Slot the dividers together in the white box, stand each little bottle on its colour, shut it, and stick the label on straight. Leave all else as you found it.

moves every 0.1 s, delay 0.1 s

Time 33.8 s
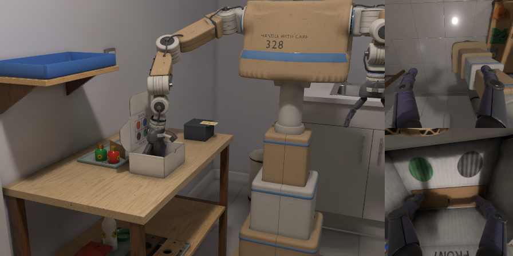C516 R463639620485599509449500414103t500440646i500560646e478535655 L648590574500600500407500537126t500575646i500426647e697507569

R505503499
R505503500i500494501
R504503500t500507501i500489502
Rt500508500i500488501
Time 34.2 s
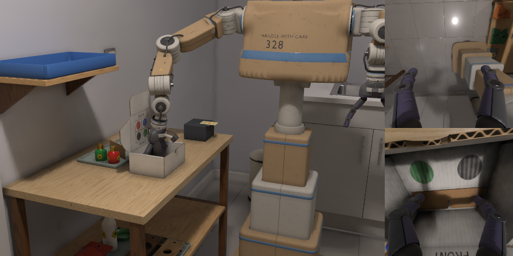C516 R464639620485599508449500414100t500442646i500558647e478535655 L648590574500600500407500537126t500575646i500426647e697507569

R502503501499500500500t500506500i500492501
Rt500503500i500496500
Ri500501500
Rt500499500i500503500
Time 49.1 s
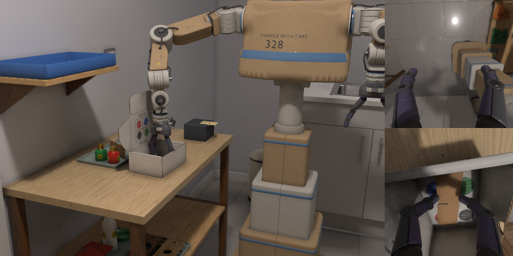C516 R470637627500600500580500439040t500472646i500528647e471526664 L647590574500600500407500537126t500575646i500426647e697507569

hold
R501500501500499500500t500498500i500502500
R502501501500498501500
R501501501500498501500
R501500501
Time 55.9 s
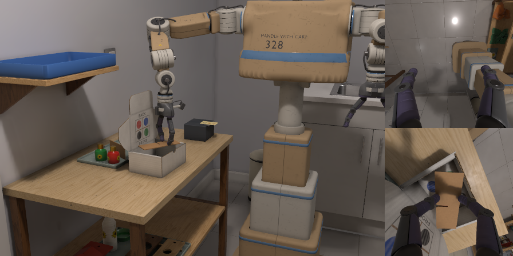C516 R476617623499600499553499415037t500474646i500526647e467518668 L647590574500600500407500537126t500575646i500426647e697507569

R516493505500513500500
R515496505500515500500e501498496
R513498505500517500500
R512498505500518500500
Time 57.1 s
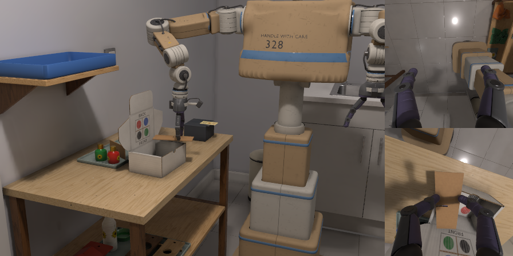C516 R489614630499600499483499401037t500474646i500526647e467519671 L647590574500600500407500537126t500575646i500426647e697507569

R499501509500516500500
R498501508500513500500
R498501506500509500500
hold
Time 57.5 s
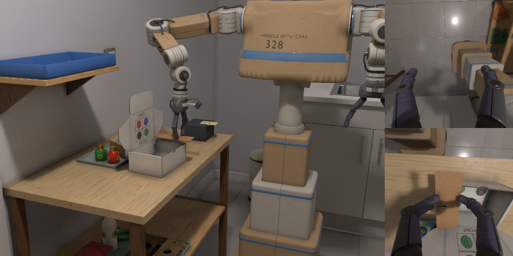C516 R488615633499600500460499408037t500474646i500526647e466519674 L647590574500600500407500537126t500575646i500426647e697507569

hold
hold
R501501501t500512497i500483495
R500503502t500518495i500475491
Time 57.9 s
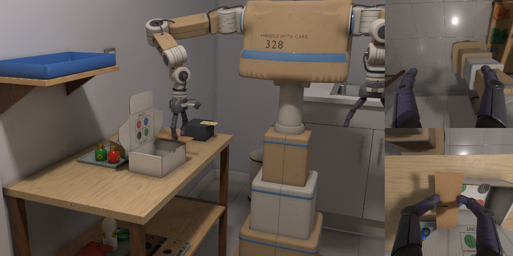C516 R488616634499600500457499410037t500474646i500526647e466520675 L647590574500600500407500537126t500575646i500426647e697507569

R500505502t500520493i500472489
R500506502
R500505501
R500503500499500500500
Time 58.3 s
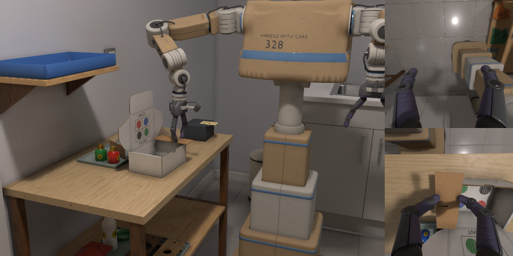C516 R488619634499600500457500410036t500474646i500526647e466521675 L647590574500600500407500537126t500575646i500426647e697507569

R501502501
hold
Rt500514496i500479493
Rt500503499i500493498
Rt500496500i500503500
Rt500494500i500505500
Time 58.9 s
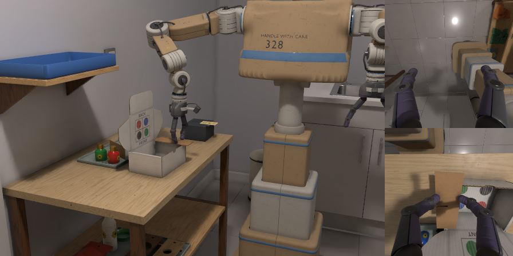C516 R488620634499600499457499410036t500474646i500526647e467522675 L647590574500600500407500537126t500575646i500426647e697507569

Rt500494500i500506500
Rt500497500i500503500
hold
Rt500501500
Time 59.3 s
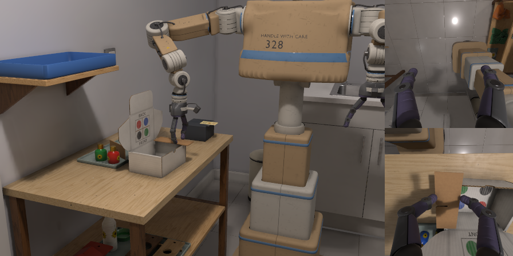C516 R488620634499600499457499410047t500468646i500531647e467522675 L647590574500600500407500537126t500575646i500426647e697507569

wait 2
R500494501
R500488500500501500500
R501485500
R501485501t500506500i500494500
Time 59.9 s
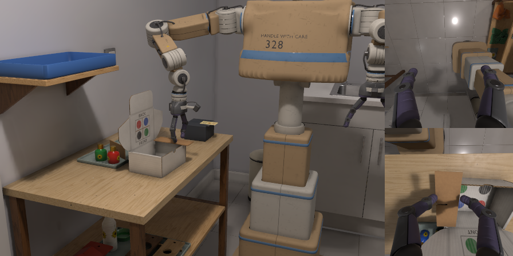C516 R488617634499600499456499410046t500468646i500531647e466521675 L647590574500600500407500537126t500575646i500426647e697507569

R501490504498500499500t500502499i500497499
R501494507495499497500t500508498i500488497
R501495511491499494500t500505500i500495500
R501495514488498492500t500503501i500497501
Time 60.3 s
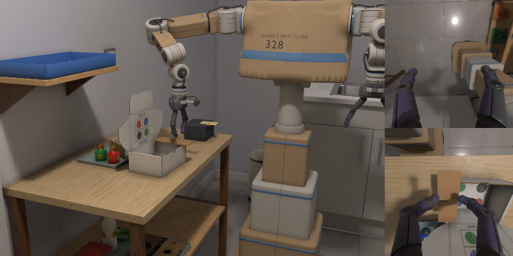C516 R488613635501600496457496410036t500473645i500525646e465518680 L647590574500600500407500537126t500575646i500426647e697507569

R501494516485498490500t500502501i500498501
R501493516484498490500t500502499i500496499
R501493516484498490500t500510497i500486495
R501493516484498490500t500503499i500496499
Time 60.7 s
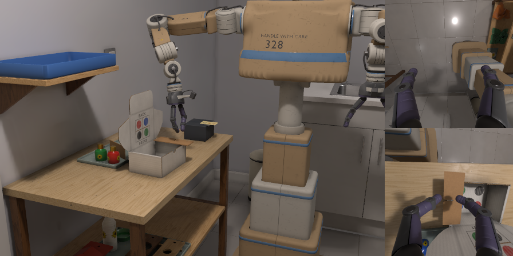C516 R489611641514596476458484411027t500478646i500521646e466515703 L647590575500600500407500537126t500575646i500426647e697507569

R499492517484497490500t500507498i500490497
R499492518484496490500t500496502i500506503
R498491519485495490500t500496502i500507503e510494523
R498490520485494490500
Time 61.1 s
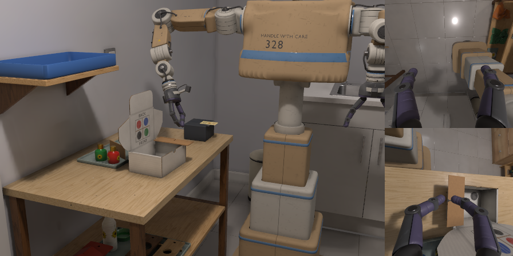C516 R489608647529584455458469415012t500484644i500512644e471509719 L647590574500600500407500537126t500575646i500426647e697507569

R498490519485493490500
R497491519486492491500
R496492518487490492500
R495493518488488492500
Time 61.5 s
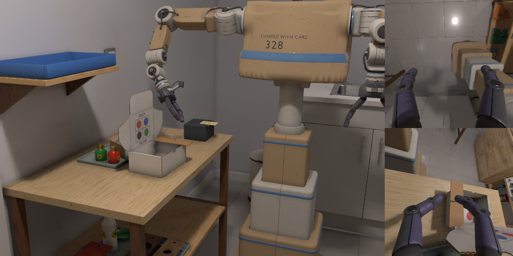C516 R487604655545568442462457419024t500479646i500520647e474507725 L647590574500600500407500537126t500575646i500426647e697507569

R495494518488487493500
R496495517489486494500
R496496516490485496500
R497498514490485498500
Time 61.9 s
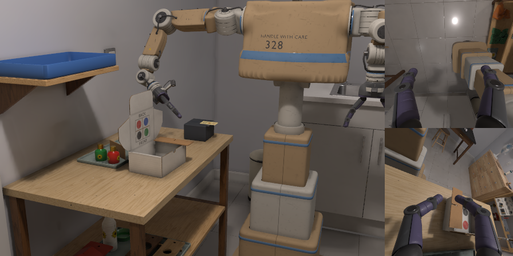C516 R485601663563552442472446421024t500479646i500520647e471511720 L647590574500600500407500537126t500575646i500426647e697507569

R498500512490485499500
R499501510490486500500
R500503506491490500500
R502504505492493500500
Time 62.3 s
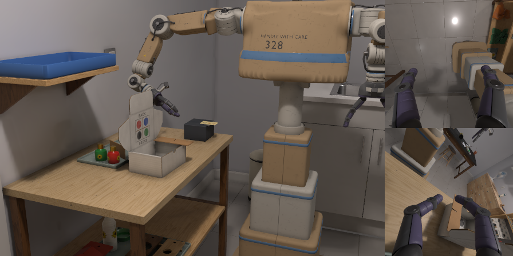C516 R483601669576543451489434426024t500479646i500520647e468517712 L647590574500600500407500537126t500575646i500426647e697507569

R504505505492495500500
R503506503490496500500
R503510500487498500500
R504515498485500501500
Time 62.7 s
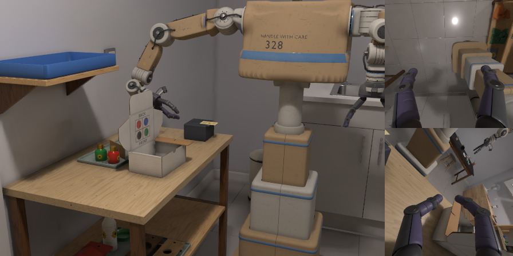C516 R484604670580536453496425434024t500479646i500520647e469525710 L647590574500600500407500537126t500575646i500426647e697507569

R504516495485505502500
R504515491485509503500
R504514488486511504500
R503514487487512504500
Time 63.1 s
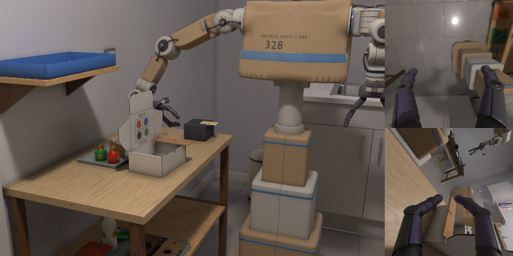C516 R485611668576526441495412454024t500479646i500520647e476540713 L647590574500600500407500537126t500575646i500426647e697507569

R503513486488513504500
R504512487488514504500
R504511486489515504500e524524506
R504509486490515505500e523521505
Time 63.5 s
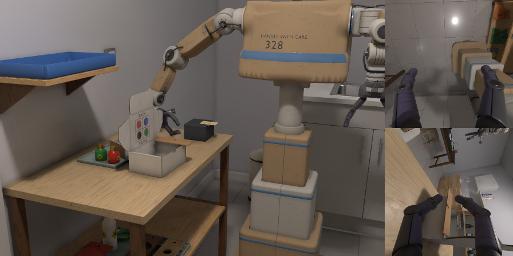C516 R486617661562517423493404473024t500479646i500520647e485551716 L647590574500600500407500537126t500575646i500426647e697507569

R505508486490515505500
R505508486490515505500
R504508486491515504500
R504507488492514504500
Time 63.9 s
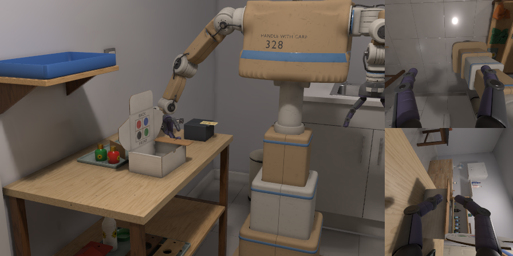C516 R486621654542508410496401489024t500479646i500520647e495560718 L647590574500600500407500537126t500575646i500426647e697507569

R503505491494510503500
R502503495496506502500
R502500498498503501500
R501499500
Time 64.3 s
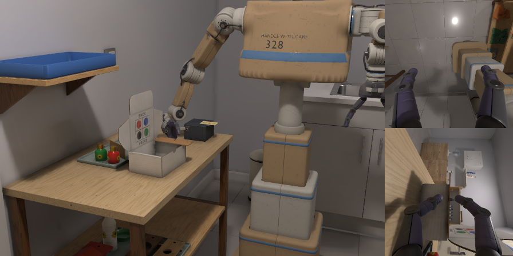C516 R487624650528501404500400499024t500479646i500520647e502567716 L647590574500600500407500537126t500575646i500426647e697507569

hold
hold
R500499497
R497498492
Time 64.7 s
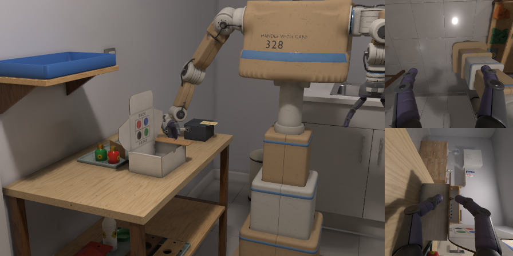C516 R487624650527501404500400499024t500479646i500520647e503567716 L647590574500600500407500537126t500575646i500426647e697507569

R495498488500499500500
R494499486
R494499489
R497498492
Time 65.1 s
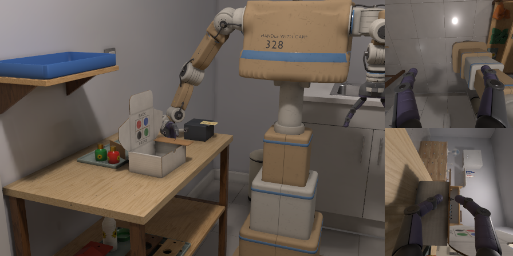C516 R485624645528501404500400499024t500479646i500520647e501567712 L647590574500600500407500537126t500575646i500426647e697507569

R498498496
hold
hold
R501499501t500505500i500495500
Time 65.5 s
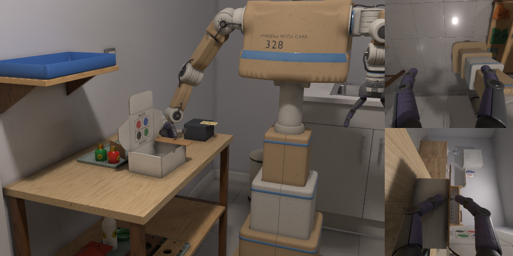C516 R483624642528501404500400499024t500479646i500520647e500567711 L647590574500600500407500537126t500575646i500426647e697507569

hold
Rt500505500i500495500
Rt500505500i500495500
Rt500505500i500495500
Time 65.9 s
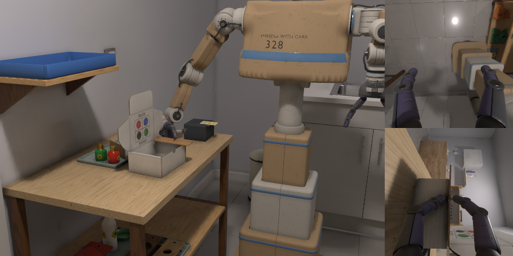C516 R484624642528501404500400499014t500485646i500515647e500567711 L647590574500600500407500537126t500575646i500426647e697507569

Rt500505500i500495500
Rt500505500i500494500
Rt500505500i500494500
R501497501t500505500i500494500
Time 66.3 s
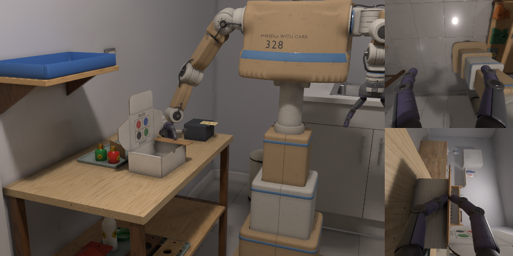C516 R484624642528501404500400499002t500491646i500509647e500567711 L647590574500600500407500537126t500575646i500426647e697507569

R501491501t500503498i500493497
R501485500t500509495i500484491
R501482500t500515491i500476485
R501483501t500516491i500477486
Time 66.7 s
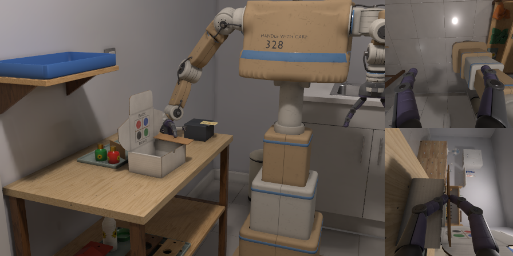C516 R484620642528501404500400499000t500493646i500507647e498565715 L647590574500600500407500537126t500575646i500426647e697507569

R501489501t500516492i500476487
hold
R501498501499500499500
Ri500476486
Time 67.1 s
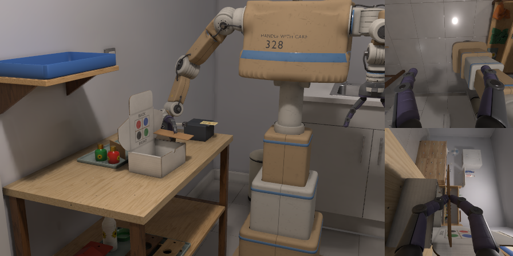C516 R484617642528501404499400499000t500493645i500507646e496561719 L647590574500600500407500537126t500575646i500426647e697507569

hold
R501498500
R502496500500501498500
R504494501500503495500
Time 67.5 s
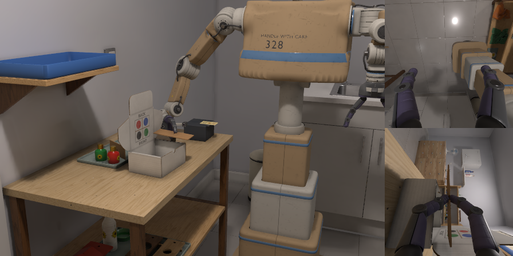C516 R484616642528500404498400499000t500493645i500507646e496561719 L647590574500600500407500537126t500575646i500426647e697507569

R507490501500506492500
R509487500501508488500
R508486499501508486500
R507487497500509486500
